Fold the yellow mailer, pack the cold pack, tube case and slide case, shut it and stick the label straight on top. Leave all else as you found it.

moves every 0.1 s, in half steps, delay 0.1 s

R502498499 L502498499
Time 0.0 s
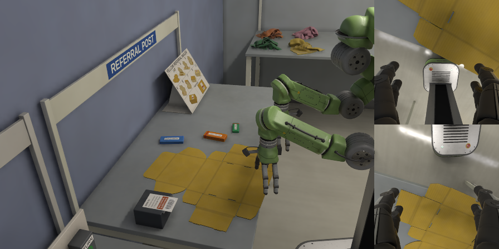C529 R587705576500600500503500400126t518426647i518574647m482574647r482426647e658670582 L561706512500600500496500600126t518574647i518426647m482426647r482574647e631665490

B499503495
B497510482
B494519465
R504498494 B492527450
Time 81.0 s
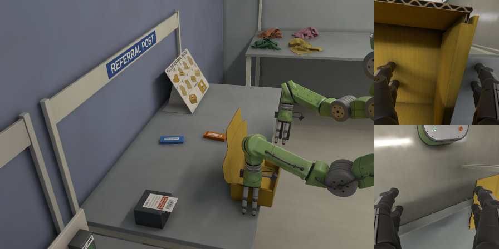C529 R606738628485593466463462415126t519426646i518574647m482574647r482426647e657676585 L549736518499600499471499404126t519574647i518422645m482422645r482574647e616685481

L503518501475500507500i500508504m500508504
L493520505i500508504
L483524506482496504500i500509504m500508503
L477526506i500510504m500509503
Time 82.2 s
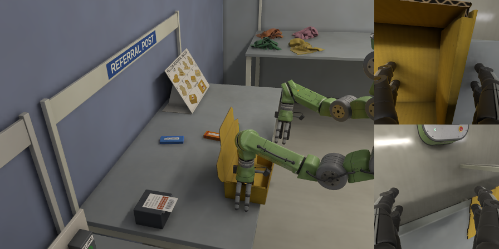C529 R606738628484593466463462415126t519426646i518574647m482574647r482426647e657676585 L543735522497600494471494404126t519574647i518422645m482423645r482574647e609682486

R497502499 Li500517506m500515505
R497520503500504500500 Li500518506
R496538508500508500500 Li500519506m500516506
R497550503
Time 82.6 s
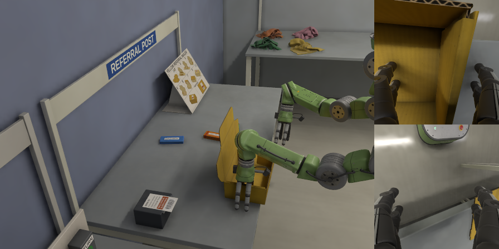C529 R606742629483592466461462416126t519426646i518574647m482574647r482426647e657678586 L543735522497600494471494404126t519574647i518423645m482424646r482574647e609682486

R496554495 L499526490484496503500i500520506m500516506
R489542474 Lm500516506
R483520457 Li500520506m500517505
R482492455
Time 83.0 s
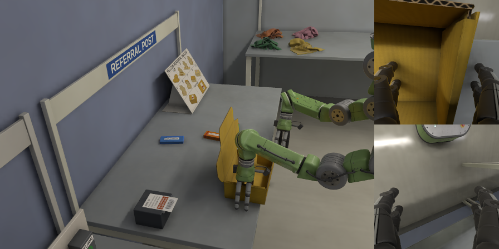C529 R604750624483593466461462416126t519426646i518574647m482574647r482426647e658682583 L543735522497600494471494404126t519574647i518424646m482425646r482574647e610682486

R485468463 Li500520507
R488444472503502501500
R491428475506502504500m500505497 Li500518506
R488420472510498503500m500508496
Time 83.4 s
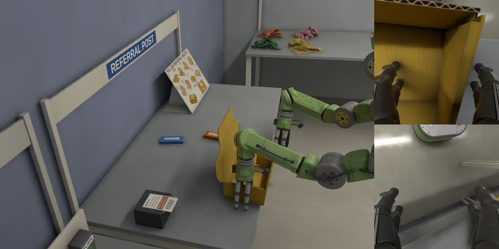C529 R602739619481593469460464416126t519426646i518574647m482568649r482426647e660680577 L542734522498600494472494404126t519574647i518429648m482430648r482574647e609681487

R483418468512494498500m500509496 Li500515504m500511503
R474420462515490499500m500508497 Lm500510503
R470428455511488502500m500506497 Li500514504m500509503
R463438449506486504500
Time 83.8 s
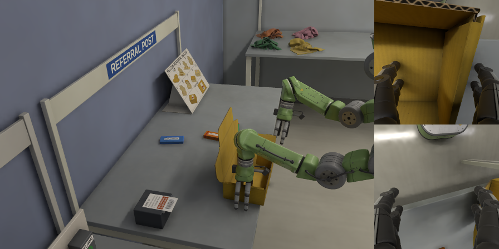C529 R598724612482595477464471411126t519426646i518574647m482575646r482426647e662677573 L542734522498600494472494404126t519574647i518428648m482429648r482574647e609681487

R456448445503482503500t500503500i500497500m500498500r500502500 Li500514504m500509503
R444456441505476507500t500504501i500495501m500494502r500504501e483482495 Li500514504m500509503
R432466437509472507500t500511503i500485504m500483505r500515504e477486495 Lm500508503
R428476434510478505500t500519504i500473505m500472506r500528505e471494495 Li500513504
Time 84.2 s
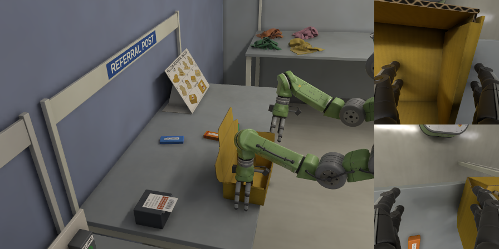C529 R586712598481596479483476405121t519431648i518568648m482567648r482432648e659672570 L542734522497600494472494404126t519574647i518428647m482428647r482574647e609681486

R431486431507490502500t500519503i500472504m500472504r500529504e470498493 Lm500507503
R440502432501504496500t500519501i500471500m500472500r500529500
R453516438494512489500i500482498m500483498r500518498 Li500513504m500507503
R468528452490514489500t500512498i500484496m500486496r500515496 Lm500507502
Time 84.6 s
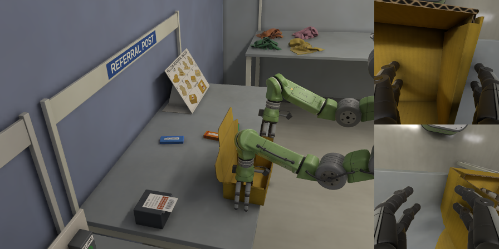C529 R574712584485597481482478404063t519455651i518534651m482532651r482467651e651672569 L542734522497600494472494404126t519574647i518427647m482428648r482574647e609682486

R481534464488516489500t500502496i500509496m500513495r500490496 Li500513504m500506502
R491538474490516491500t500493497i500519497m500526495r500481497
R495536479492514490500t500501498i500512499m500521497r500492498
R493514479t500499499i500518500m500525497r500495498 Li500512504
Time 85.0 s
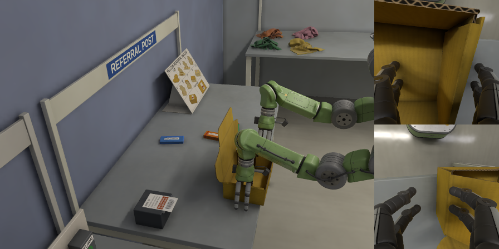C529 R572717579489596475469473409059t519455647i518530645m482536645r482457647e648674569 L542734522497600494472493404126t519574647i518428647m482429648r482574647e609681486

R486494477499502496500i500520501m500522498r500499499 Lm500504501
R472488469i500523502m500515499 Li500510504m500503501
R465494466i500518501m500498502 Li500511504m500503501
R475498477i500511500m500490503 Li500512504
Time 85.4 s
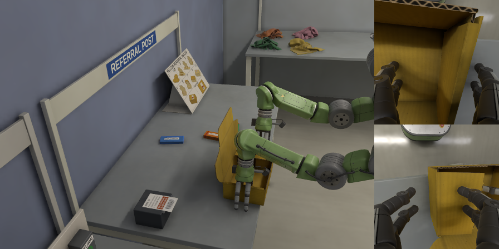C529 R567716572491596474468472409077t519456647i518549646m482556644r482457646e644673568 L542734521497600494472494404126t519574647i518425647m482426647r482574647e609682486

Ri500506500m500488503
Ri500501500 Li500513504
Ri500496500m500495501
R498506501t500502500i500498500r500503500
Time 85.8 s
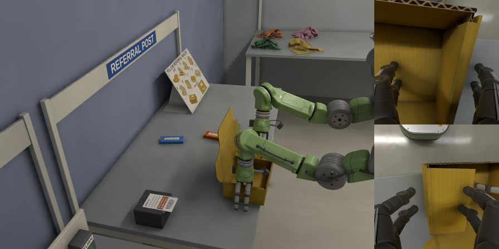C529 R566715571490596474468472409082t519456646i518554646m482547646r482457646e643673568 L542734521497600494472494404126t519574647i518426647m482426647r482574647e609681486

R495528491t500508500i500492500m500492500r500509500 Lm500504501
R493550486t500512500i500487500m500488500r500512500
R495554493506502498500t500511500i500487500m500488500r500512500
R499546504511502496500t500511500i500487500m500488500r500510500
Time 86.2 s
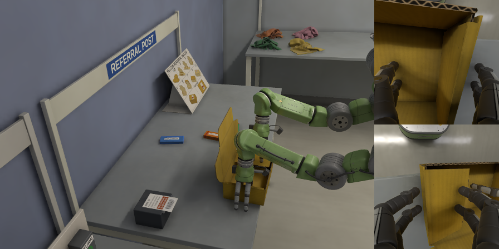C529 R565723570491597476468474409058t519467647i518541646m482538647r482467646e644677567 L542734521498600494472494404126t519574647i518426646m482427646r482574647e609681486

R502534512519500493500t500505500i500488500m500501500r500505500 Li500513504
R504526511525500491500t500504500i500488500r500504500
R501520504531502498500t500503499i500496500m500494499r500505499
R501518496536502507500t500505498i500495499m500489498r500508498 Lm500503502
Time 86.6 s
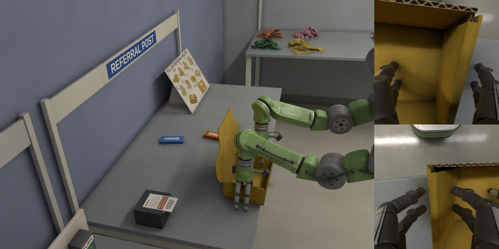C529 R566729572494600493467491406042t519474646i518532646m482536646r482474646e644678564 L542734521498600494472494404126t519574647i518426646m482427646r482574647e609681486

R503516490532502514500t500506499i500494499m500487499r500508498
R505510490526502521500t500505499r500506499
R506508494515502524500t500504499i500494499m500494499r500505499
R507508495505500526500t500506499i500493499m500494499r500509498 Li500514505
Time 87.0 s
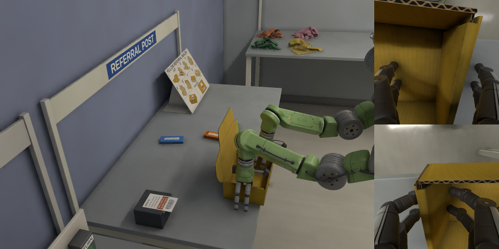C529 R566731571480597512465505406033t519479645i518527645m482524645r482479645e654683560 L542734521497600494472494404126t519574647i518425646m482426647r482574647e609682486

R509504501493496522500t500507499i500493499m500493498r500510497
R509502507482492515500t500507499i500493499m500493499r500512497
R508502510474490511500t500508498i500491498m500492498r500513496
R506500511474492509500t500508498i500489497m500490497r500513496
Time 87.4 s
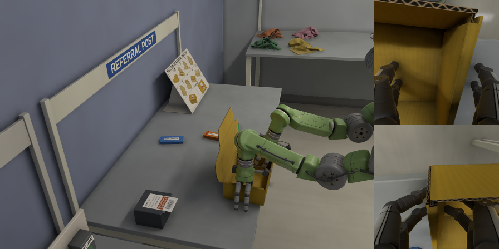C529 R568731572467595501470490405024t518484645i518524645m482520645r482484644e662686561 L542734521497600494472494404126t519574647i518426646m482427647r482574647e609682486

R503500509475492509500t500507498i500487496m500488496r500512496
R503500508481492507500t500506498i500485496m500485495r500512496 Lm500503501
R502504506489496504500t500506498i500483495m500483494r500512496
R501508504t500506498i500481494m500482493r500512495
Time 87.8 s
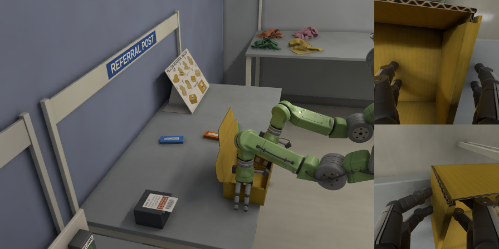C529 R568731573463592487474477406019t518488644i518523645m482520645r482488644e664687562 L542734521497600494472494404126t519574647i518425646m482426647r482574647e609682486

Rt500507498m500482493r500513495 Li500515505
Rt500507497i500482493m500482492r500514494
Rt500507497m500482492r500515494
Rt500508496m500482492r500515493
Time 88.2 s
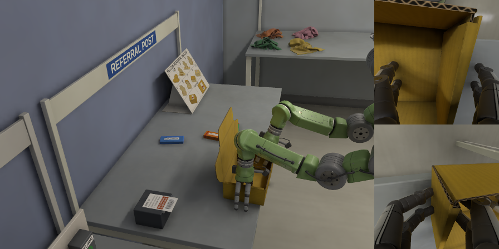C529 R568732573463592487474476406011t518490643i518516644m482515643r482490643e664687562 L542734521497600494472494404126t519574647i518426646m482426647r482574647e609681486

Rt500508497i500486495m500483493r500516493
Rt500508497m500484493r500516493 Lm500502501
Rt500508496m500484493r500516492
R501504497t500509496i500488495m500483492r500517492
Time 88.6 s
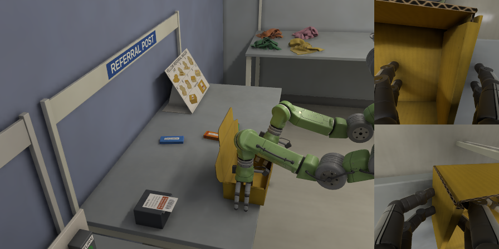C529 R568732573463592487474476406005t518491643i518513643m482512643r482492642e664687562 L542734521497600494472494404126t519574647i518426647m482427647r482574647e609681486

R501500497t500509495i500487494m500482491r500518491 Li500515505
R502496499t500510495i500485493m500481490r500519490
R502494499m500479489r500520489
R502492499t500511495i500483492m500478489r500521489
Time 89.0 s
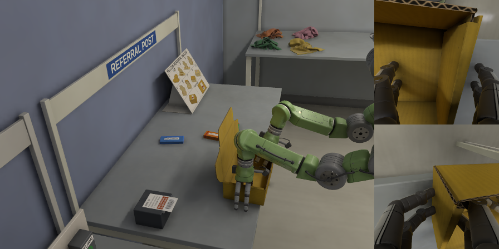C529 R568732573463592487474476406005t518492642i518513643m482512643r482492642e664687562 L542734521497600494472494404126t519574647i518426647m482426647r482574647e609681486

R500494500t500512494i500482491m500477488r500522488
R500498500t500513493i500481491m500476487r500523487 Lm500502501
R499504498i500480490m500475486r500524486
R499508498t500514492i500479489m500474485r500525485
R500510500t500515492i500478488m500473484r500526484
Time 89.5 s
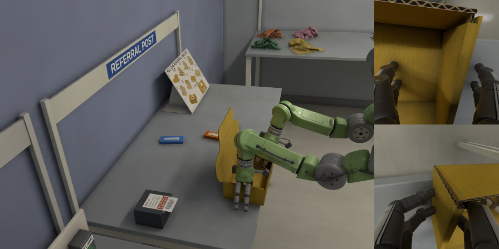C529 R568732573463592487474476406004t518492642i518512643m482512643r482492642e664687562 L542734521497600494472494404126t519574647i518426647m482426647r482574647e609681486

Rt501515491i500477487m500472483r500527483
Ri500476486m500471482r500527483 Li500516505
Rt500516491i500475486m500470481r500528482 Lm500502501
R499508498i500474485m500469480r500529481
Rt500517490i500473484m500468479r500530480 L505522496
Rt500518489i500472483m500467478r500531479 L504510499t500499500i500515505r500499500
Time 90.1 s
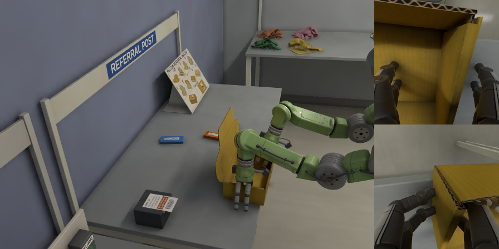C529 R568732574463592487474476406003t518493642i518512642m482512642r482492642e664687562 L542734521497600494472493404126t519574647i518426647m482426647r482574647e609681487

Ri500471483r500532479 L502492499t500494500i500510501m500506500r500494500
Rt500519489i500470482m500465477r500532478 L501472497t500488500i500512500m500511500r500488500
Rt500519488i500469481m500465475r500533477 L501442497t500489500i500508498m500510499r500489500
L500414500t500491499i500507498m500510499r500489499
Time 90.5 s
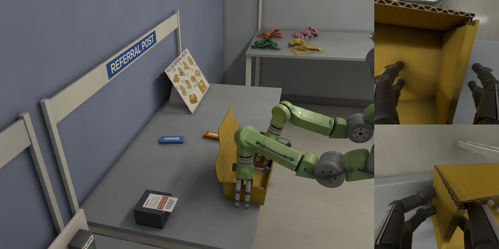C529 R568732574463592487474476406003t518493642i518512642m482512642r482493642e664687562 L542730521497599489473488404111t518565647i518438648m482435647r482565647e609679488

L503402509502500499500t500494499i500509499m500510499r500489499
L506406523509502497500t500495500i500511500m500511500r500489500
Re500504500 L511430549515504495500t500494500i500512500m500512500r500488500e489450512
L516460577521504495500t500492500i500512500m500512500r500487500e490466520
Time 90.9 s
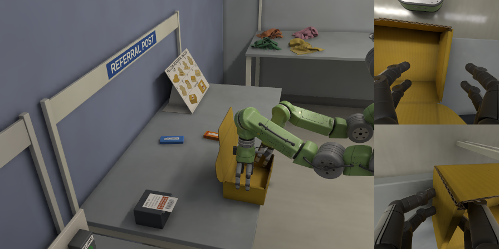C529 R568732574463592487474476406003t518493641i518512642m482512642r482493642e664688562 L543710525497600493472493404091t518556646i518449647m482448647r482551647e606668490

L519484591525504493500t500492500i500512500m500512500r500488500e490492525
Re500492500 L520496595525504493500t500492500i500512500m500512500r500488500
L521502597525504493500t500492500i500512500m500512500r500488500
L523504596528504495500t500491500i500512500m500512500r500488500
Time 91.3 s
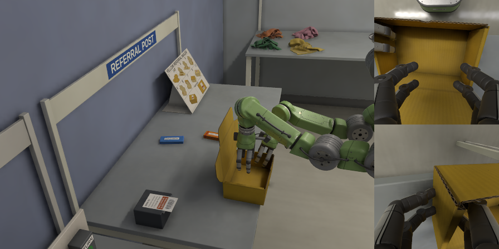C529 R568732574463592487474476406003t518493641i518512642m482512642r482493642e665686562 L547706546502599510469511406067t518546646i518464647m482463647r482536647e604667496

L524512593528504495500t500490500i500512500m500512500r500488500
L524514593527504493500t500488500i500512500m500512500r500488500
L522516583523504494500t500488500i500512500m500512500r500488500
L520518571516502497500t500488500i500505500m500510500r500495500
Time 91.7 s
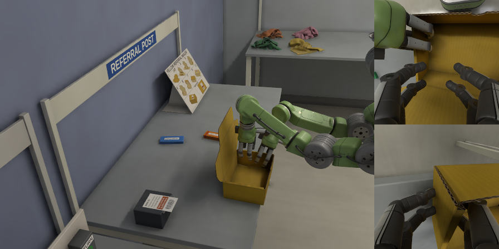C529 R568732574463592487474476406003t518493641i518512642m482512642r482493642e665687562 L552709567508596528467529410039t518533646i518478647m482477647r482522647e603671502

L517516555t500488500i500505500m500505500r500495500
L514514540504500501500t500488500i500504500m500504500r500496500
L510510522t500497499i500508498m500507498r500493498
Lt500489495i500521491m500521491r500479491
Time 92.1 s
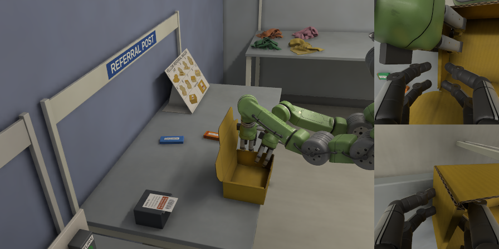C529 R568732574463592487474476406003t518493641i518512642m482512642r482493642e665687562 L556712578509594533467534412017t518518646i518484647m482485647r482515647e604671505

Lt500498500i500501500m500501500r500499500
Rt501518489i499469481m499464475r499533478 Lt500491497i500509496m500509496r500491496
L499500498t500504503i500489504m500492503r500508503
Lt500502502i500492503
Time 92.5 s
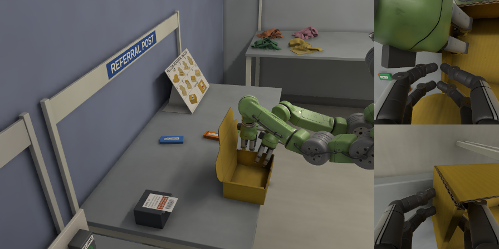C529 R568732574463592487474476406003t519493641i518512642m482512642r482493642e665687562 L556713579509594533467534412000t518511644i518495643m482494644r482507644e604671505

Rt500516491i499473484m499468479r499529481 L499502498
Rt500510495i499480490m499475485r499522488 L497510497r500503501
R503510497t500506498i499486494m499480489r499517492 L496516495
Rt500504499i499490496m499484492r499513495 L498518494
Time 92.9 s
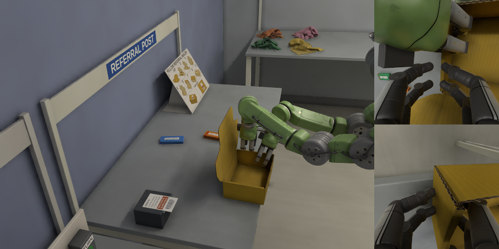C529 R568732574463592487475476406004t519493642i518512642m482512642r482492642e665687562 L555714579509594533467534412012t518515646i518486646m482486646r482514646e604671505

R504512499t500502499i499493497m499487493r499510496 L498520494
Rt500501500i499495498m499489494r499508497 L498522494
R501512497t500499501i499496499m499489495r499506498 L499524496r500506503
Ri499497499m499490495r499506498 L501528496r500510505
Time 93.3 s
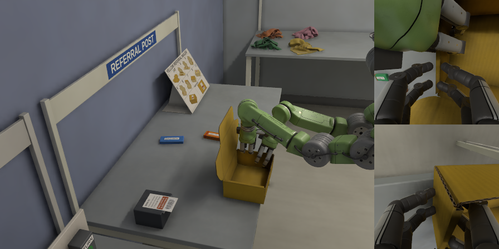C529 R568732574463592487475476406005t519492642i518514643m482513642r482492642e665687562 L555717578509594533467534412012t518514646i518486646m482486646r482507643e604672504

Rt500499501i499498500m499491497r499505499 L501530496r500514507
Ri499499500m499492497r499505499 L501532496r500518509
Ri499499500m499493497r499505499 L500534494r500522511
Ri499499500m499494498r499505499 L501534496r500526512
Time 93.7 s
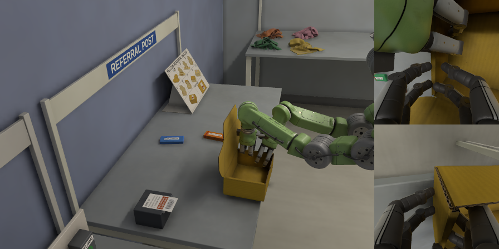C529 R568733574463592487474476406008t519490644i518514643m482512642r482491643e664687562 L555718577508593535466535413015t518515646i518483647m482485647r482501639e604673503

Ri499500500m499494498r499505499 Lr500530512
Ri499500500m499494498r499505499 Li500504499m500502500r500533513
Ri499500500m499494498r499505499 Li500505499r500537513
Ri499499500m499494498r499505499 L501530497t500502500i500503499m500500499r500543513
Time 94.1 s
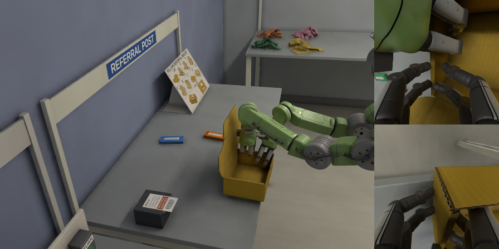C529 R568733574463592487474476406008t519490644i518514643m482512642r482490643e664687562 L555718577508593535466536413016t518515646i518483647m482484647r482501639e604674503

Ri499499500m499494498r499505499 L501518497m500499500r500545512
Ri499499500m499494498r499505499 L502502499t500502500m500499500r500547511
Ri499499500r499504499 L502486499i500500499r500546509
Ri499499500m499493497r499503499 L500462494i500498500r500517502
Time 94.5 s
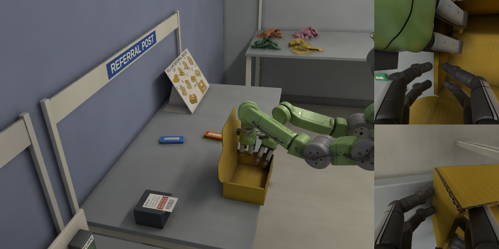C529 R568733574463592487475476406008t519490644i518514644m482513643r482491643e664687562 L555718576509594533467534412016t518517647i518485646m482484647r482533651e604673503

R504502499i499499499m499493497r499503499 L496430470496500501500m500499500r500482497
R504498499i499499499m499493497r499503499 L494426439492500503500r500474496
R501498504i499499499m499493497r499503499 L490442415486500503500r500480496
R496500514i499499500m499493497r499503499 L487460403480500503500t500505500i500495501m500495500r500495498
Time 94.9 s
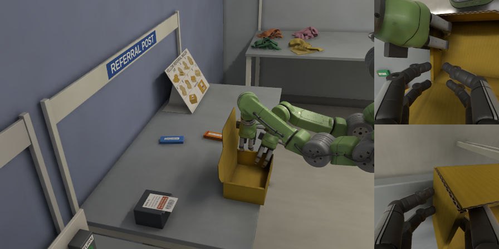C529 R568733574463592486475476406009t519490644i518514643m482513643r482491643e664687562 L553703565507596528466529410018t518517647i518483646m482483647r482521648e604669500

R492500526499498498500i499500500m499493497r499503499 L486468399478500503500t500510500i500490500m500490500r500506499
R489500536i500497499m499493497r499503499 L486470399479500505500t500515500i500485500m500485500r500513500
R485500543500498500500m499493497r499503499 L485470397479500505500i500488500r500512500
R484500550t500501499m499493497r499502499 L486470399478500503500
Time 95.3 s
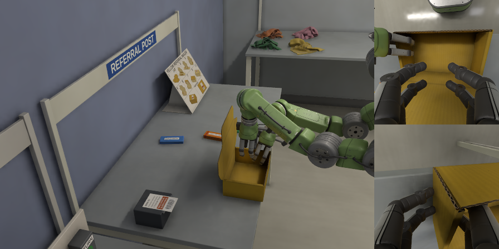C529 R565733582464592485476476406008t519489644i518514643m482513643r482491643e660686565 L549697543503599514466514407045t518531647i518470647m482470647r482530647e606664493

R483498555500498500500i500498499m499493497r499502499 L489474413480500503500
R483498555i500499499m499494498r499502500 L490480429482500504500
R482500553501498502500m499494498r499503500 L492484446486500503500
R484500550t500506499i500495499m499490497r499507499 L497488461490500501500
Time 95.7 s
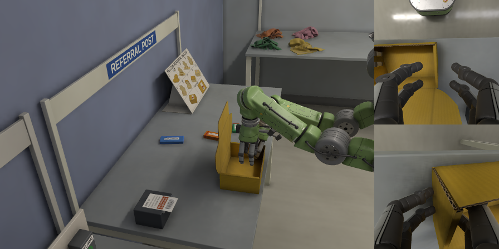C529 R561733594464592484478475406008t519489644i518513643m482513643r482491643e653684570 L546692527500600502466502406049t518533647i518468647m482467647r482533647e608657488

R488498540502498499500m499489497r499507499 L499494479
R493498528m499489497r499506499
R496500514i500494498m499489496r499507498
Rt500503499i500496499m499492497r499505499
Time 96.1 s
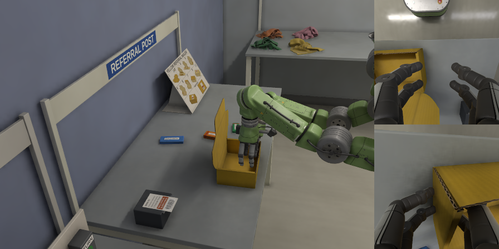C529 R559733600464592485479476405007t519490645i518513643m482513644r482492644e649683573 L546691525500600500466500406049t518533647i518468647m482467647r482533647e608656487

R502496499t500501499i500499499m500498499r500501499
R501492497t500499500i500501500m500501500r500499500
R501492497t500499500i500502500m500501500r500499500
Rt500498500i500502500m500502500r500498500
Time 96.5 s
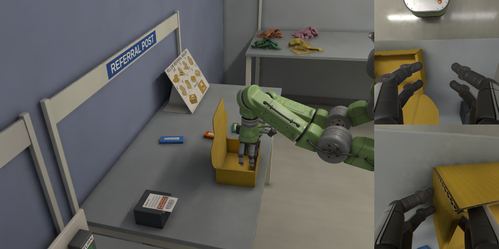C529 R559732600464592485479476405009t519489645i518514644m482515644r482490644e649683573 L546691525500600500466500406049t518533647i518468647m482467647r482533647e608656487

Rt500497500i500503500m500502500r500497500
Rt500491501i500507501m500507501r500491501
Rt500485501i500514502m500514501r500484501
Rt500483501i500517502m500517502r500482502
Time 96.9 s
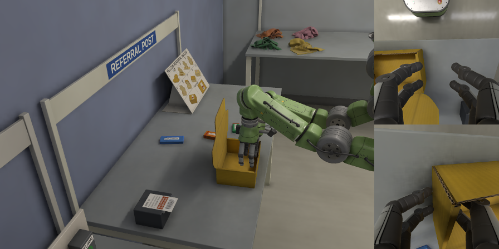C529 R559732600464592485479476405026t519479646i518522645m482522645r482482645e649683573 L546691525500600500466500406049t518533647i518468647m482467647r482533647e608656487

R504498499i500512502m500512502r500486502 L504498499
R506496498i500506501m500505501r500492501
Rt500498500r500496500 L503498497
hold
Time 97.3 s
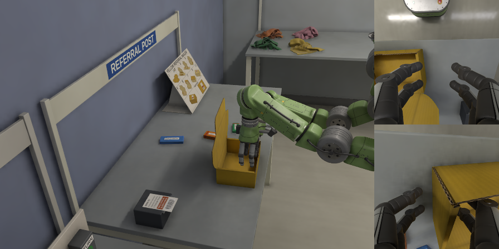C529 R559732600465592485478476405049t519468646i518533646m482533647r482468647e649683573 L546691525500600500466500406049t518533647i518468647m482467647r482533647e608655487

hold
R501496497 L499498496501498502500
R501482497 L488484489505496509500
R502462499e496498501 L472466480508492516500e500494487
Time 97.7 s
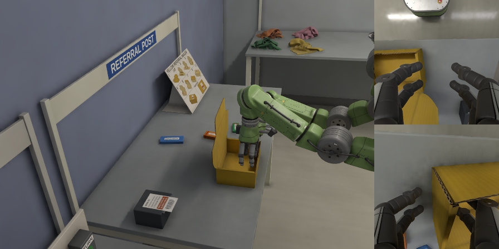C529 R559730600465592485478476405049t519468646i518533646m482533647r482467647e649683573 L545690524497600501467501406049t518533647i518468647m482467647r482533647e608656486

R502438499e491484505 L450442471510488522500
R501424497 L432426462513486525500
R501418497 L424418459513488525500
R503420503499500498500t500497500i500503500m500503500r500497500 L426422458511488526500
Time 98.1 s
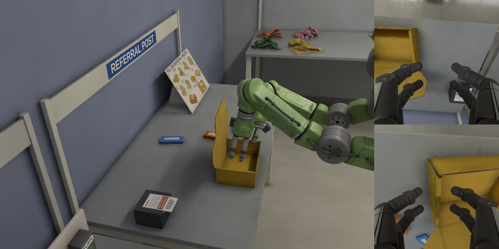C529 R560715600464592485478476405049t519468646i518533646m482533647r482467647e647678574 L531675517480598509476504403049t518533647i518467647m482467647r482533647e604653484

R510424535502504489500t500491500i500508500m500509500r500491500 L442436467510488524500
R520434569507508478500t500486500i500514500m500514500r500486500 L462456477509488520500
R527460596510508473500t500483500i500517500m500517500r500483500 L481476488506494513500
R530488612510508473500t500486500i500515500m500515500r500485500 L496492495502498506500
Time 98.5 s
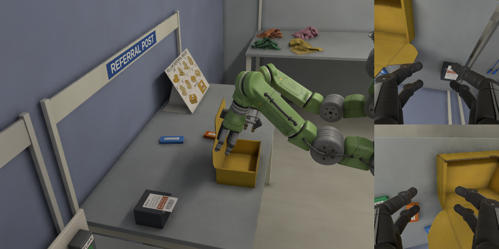C529 R563702614476597490472484406076t519453646i518546647m482546647r482454647e640668581 L520665511466593514482508402050t518533647i518467647m482467647r482533647e600653482

R532504618510510473500
R532510616510510473500
R526508593509508476500
R518506564510508480500
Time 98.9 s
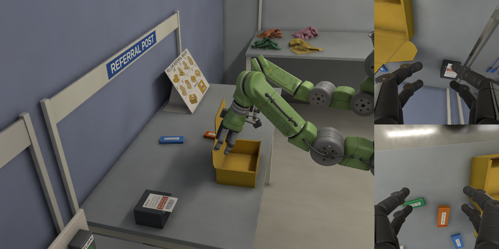C529 R570704638494600497463495407093t519445646i518555647m482555647r482445647e632659593 L520665512465593513482507402050t518533647i518467647m482467647r482533647e600653482

R511502532
L503498497
R503498497502500499500
hold
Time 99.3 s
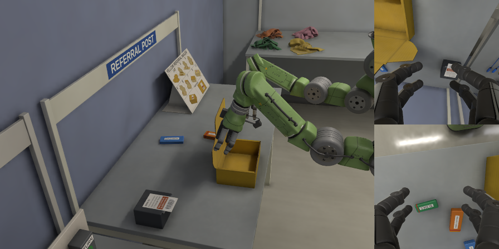C529 R571704642499600500461499408093t519445646i518555647m482555647r482445647e631657594 L520665512465593513482507402050t518533647i518467647m482467647r482533647e600653482

hold
B504496502
B512490506
B520483511
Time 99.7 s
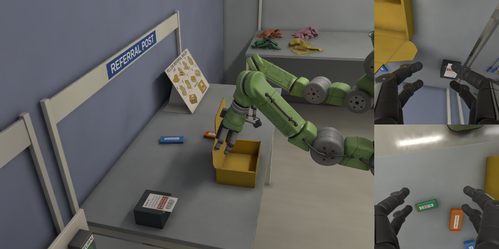C529 R569703643499600500462500408093t519445646i518555647m482555647r482445647e628657596 L520665512465593513483508402050t518533647i518467647m482467647r482533647e599653484

B528476515
B535470519
B541466522
B545462524
